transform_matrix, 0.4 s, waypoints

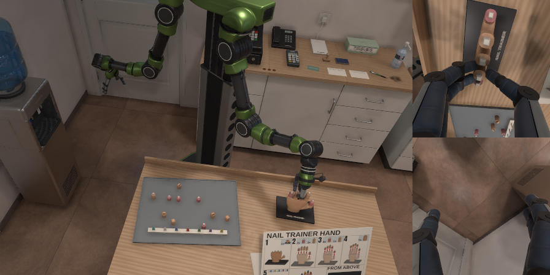R 248 -610 864, 0 0 -100, 100 0 0, 126, tips 0 -75 146, 12 74 147, -12 74 147. L 130 740 1006, -4 -5 -100, 74 67 -6, 12, tips 0 15 144, 12 -14 146, -12 -15 146. Base. Camera 1063 1015 2182, -52 -48 -71, -72 69 6
right matrix: 0.000 1.000 -0.002 0.248 1.000 0.000 0.000 -0.610 0.000 -0.002 -1.000 0.864; gripper: 0.126; thumb: 0.000 -0.075 0.146; index: 0.012 0.074 0.147; middle: -0.012 0.074 0.147
left matrix: -0.668 0.743 -0.044 0.130 0.744 0.666 -0.046 0.740 -0.005 -0.063 -0.998 1.006; gripper: 0.012; thumb: 0.000 0.015 0.144; index: 0.012 -0.014 0.146; middle: -0.012 -0.015 0.146
base: 0.000 0.000 0.000

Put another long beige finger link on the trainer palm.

right matrix: 0.000 1.000 -0.001 0.248 1.000 0.000 0.001 -0.611 0.001 -0.001 -1.000 0.864
left matrix: -0.668 0.743 -0.044 0.134 0.744 0.666 -0.046 0.735 -0.004 -0.063 -0.998 1.040; gripper: 0.052; thumb: 0.000 0.038 0.145; index: 0.012 -0.037 0.146; middle: -0.012 -0.037 0.146
